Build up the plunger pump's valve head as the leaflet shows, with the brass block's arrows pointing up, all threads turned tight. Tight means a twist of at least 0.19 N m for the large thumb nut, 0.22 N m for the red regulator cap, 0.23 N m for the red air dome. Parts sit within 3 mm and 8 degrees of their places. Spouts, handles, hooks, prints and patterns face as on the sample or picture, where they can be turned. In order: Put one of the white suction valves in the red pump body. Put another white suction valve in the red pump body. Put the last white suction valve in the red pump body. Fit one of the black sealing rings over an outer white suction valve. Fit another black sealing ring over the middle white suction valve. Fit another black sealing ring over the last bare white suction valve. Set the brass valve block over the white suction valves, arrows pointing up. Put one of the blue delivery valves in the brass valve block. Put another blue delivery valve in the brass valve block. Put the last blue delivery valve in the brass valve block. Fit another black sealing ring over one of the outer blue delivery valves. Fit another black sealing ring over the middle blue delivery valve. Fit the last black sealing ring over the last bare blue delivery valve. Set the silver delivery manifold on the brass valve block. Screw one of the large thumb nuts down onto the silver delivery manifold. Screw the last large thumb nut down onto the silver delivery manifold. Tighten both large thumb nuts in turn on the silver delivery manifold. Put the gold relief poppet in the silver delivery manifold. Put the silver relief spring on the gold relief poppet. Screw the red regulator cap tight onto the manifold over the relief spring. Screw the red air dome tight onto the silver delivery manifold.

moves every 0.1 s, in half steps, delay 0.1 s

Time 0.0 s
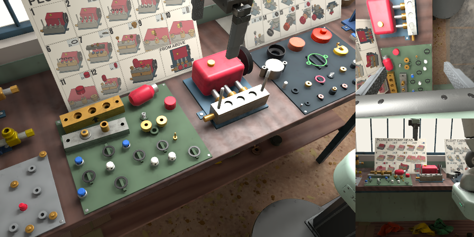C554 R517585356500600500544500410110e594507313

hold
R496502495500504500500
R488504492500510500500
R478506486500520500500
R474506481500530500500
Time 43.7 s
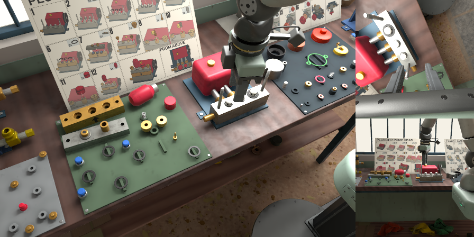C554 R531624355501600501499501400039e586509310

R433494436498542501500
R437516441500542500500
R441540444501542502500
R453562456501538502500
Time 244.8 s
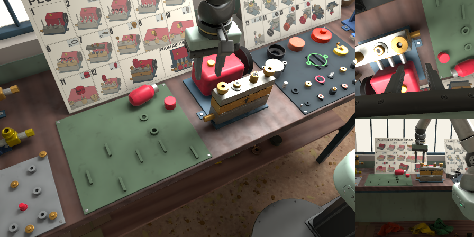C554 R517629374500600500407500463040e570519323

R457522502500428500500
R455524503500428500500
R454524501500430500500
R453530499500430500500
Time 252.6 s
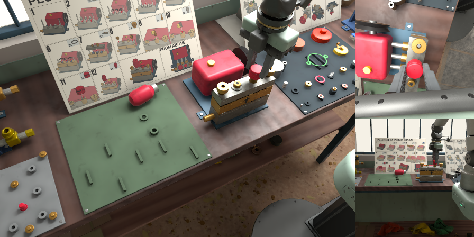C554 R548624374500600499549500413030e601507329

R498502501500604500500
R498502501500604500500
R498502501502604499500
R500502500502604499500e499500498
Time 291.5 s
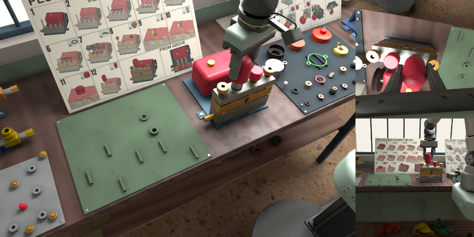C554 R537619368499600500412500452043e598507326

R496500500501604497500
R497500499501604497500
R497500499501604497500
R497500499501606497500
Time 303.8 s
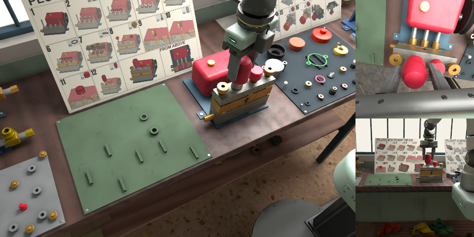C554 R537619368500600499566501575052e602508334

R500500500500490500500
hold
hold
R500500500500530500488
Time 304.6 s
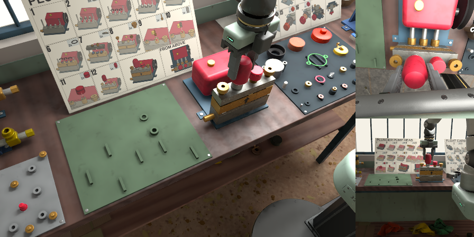C554 R537619368500600499591501541044e601508332

R498500501500608500495
R498500501502608499500
R498500501502608499500
R498500501502608499500
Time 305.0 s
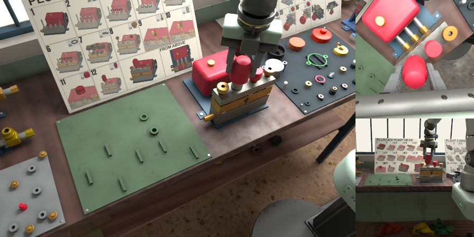C554 R537619368499600499592500460044e600508330

R500500500502606499500
R500500500502606499500
R500500500502608499500
R500500500502608499500e497500499
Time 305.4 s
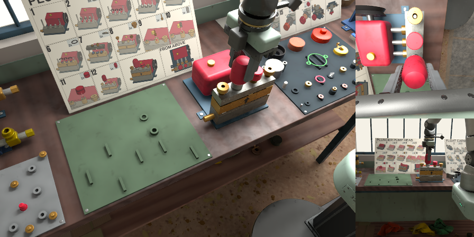C554 R537619368499600500533500405044e599507328

R500500500502608499500
R500500500501608497500
R500500500501608497500
R500500500501606497500
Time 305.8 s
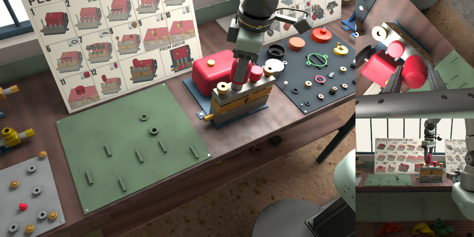C554 R537619368499600500452500412044e598507327

R500500500501608497500
R500500500501608497500
R500500500501608497500
R500500500499608498500
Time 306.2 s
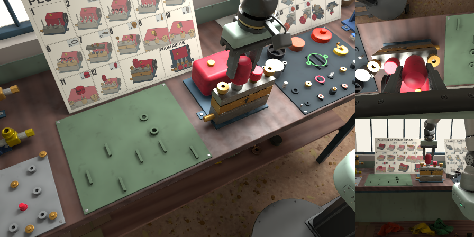C554 R537619368500600501403500476044e597507325

R500500500499606498500
R500500500499606498500
R500500500499608498500
R500500500499608498500
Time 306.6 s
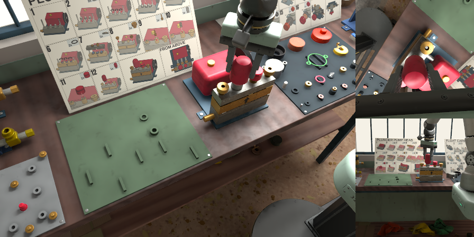C554 R537619368500600501417500556044e595507323

R500500500499608498500e496502500
R500500500499608498500
R500500500500604500500
R500500500500590500500
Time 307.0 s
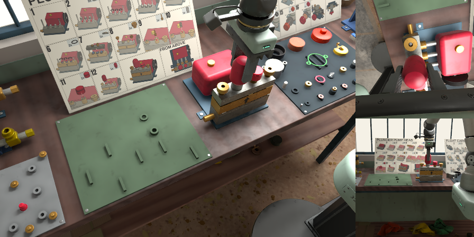C554 R537620368501600500485500599044e594508323

R500500500500572500500
R500500500500554500500
R500500500500540500500
R500500500500522500500
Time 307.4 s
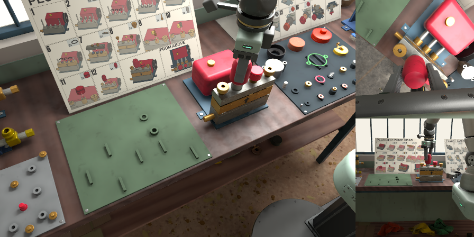C554 R537620368501600499532501595044e593508322

hold
hold
R500500500500472500510
R500500500500440500508
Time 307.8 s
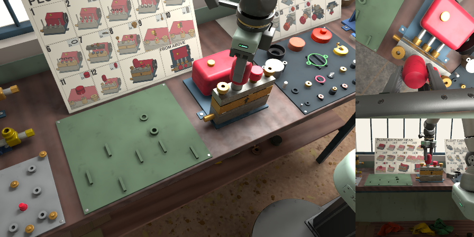C554 R537620368501600499538501592046e593508322

R500500500500418500500
R500500500500406500500
R500500500500400500500
R500500500500398500500
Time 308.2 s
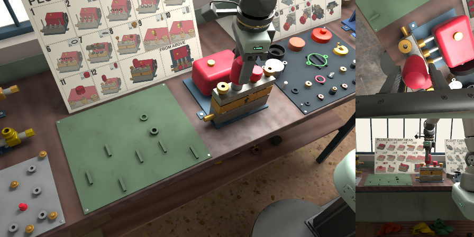C554 R537620368501600500474500597052e594508323

R500500500500398500500
R500500500500400500500
R500500500500400500500
R500500500499398498500e508500512
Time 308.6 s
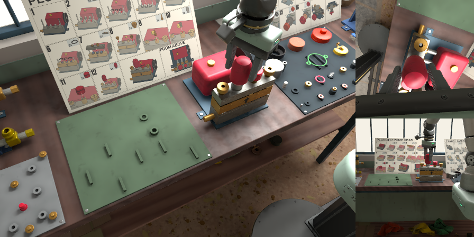C554 R537620368501600501413500550052e595507324

R500500500499398498500
R501500502500398500500
R500500500500398500500
R500500500500400500500
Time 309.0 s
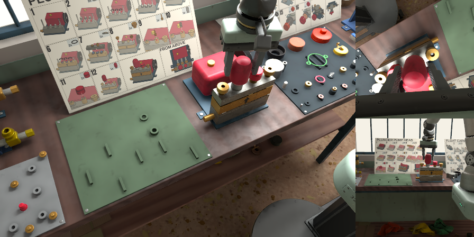C554 R537619368501600501404501474052e597507326

R500500500500400500500
R500500500500398500500
R498500501500398500500
R500500500500398500500
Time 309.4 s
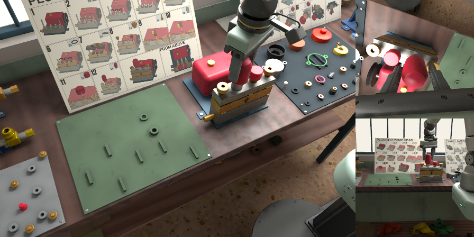C554 R537619368500600501450501413052e598507327

R500500500500398500500
R500500500500400500500
R500500500500400500500
R499500498500398500500e506500513
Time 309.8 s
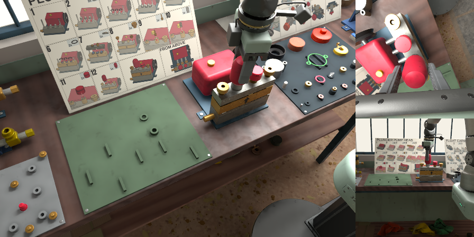C554 R537619368499600500525501403052e599507328

R500500500500398500500
R501502502500398500500
R499500498500398500500
R499500498500400500500
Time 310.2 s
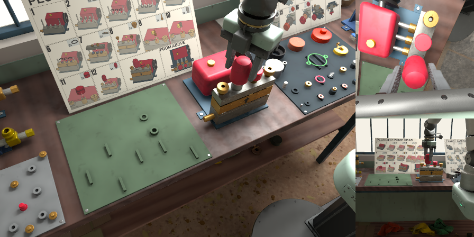C554 R537620368499600499587501450052e600507330

R500500500500400500500
R501500502500402500500
R500500500500418500500
R500500500500438500500
